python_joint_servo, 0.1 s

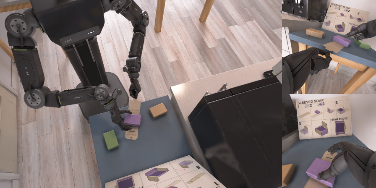R joints 43 21 -74 100 -3 -67 127, 547 43 908, 36 61 -70, 86 -51 0, 70, tips 13 -2 105, 20 81 106, 5 81 106, -8 33 55, -18 33 50. L joints -18 37 -28 118 -7 -23 99, 396 115 830, 30 -76 -57, -93 -37 0, 0, tips 28 -66 79, 24 -89 104, 4 -34 54, -9 -32 49, -19 -32 46. Torso joints 773. Base. Camera 824 -62 1808, -38 23 -90, 47 88 2
right.servo_j([0.759, 0.364, -1.287, 1.749, -0.057, -1.168, 2.219])
right.gripper.move(0.070)
right.move_thumb(0.013, -0.002, 0.105)
right.move_index(0.020, 0.081, 0.106)
right.move_middle(0.005, 0.081, 0.106)
right.move_ring(-0.008, 0.033, 0.055)
right.move_little(-0.018, 0.033, 0.050)
left.servo_j([-0.314, 0.651, -0.480, 2.055, -0.115, -0.402, 1.727])
left.gripper.move(0.000)
left.move_thumb(0.028, -0.066, 0.079)
left.move_index(0.024, -0.089, 0.104)
left.move_middle(0.004, -0.034, 0.054)
left.move_ring(-0.009, -0.032, 0.049)
left.move_little(-0.019, -0.032, 0.046)
torso.move(0.773)
base.move(0.000, 0.000, 0.000)

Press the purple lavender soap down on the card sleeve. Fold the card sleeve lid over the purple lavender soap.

right.servo_j([0.795, 0.446, -1.261, 1.700, 0.032, -0.974, 2.165])
right.move_index(0.020, 0.081, 0.105)
right.move_middle(0.005, 0.080, 0.106)
right.move_little(-0.017, 0.033, 0.050)
left.move_thumb(0.028, -0.066, 0.080)
left.move_index(0.024, -0.093, 0.102)
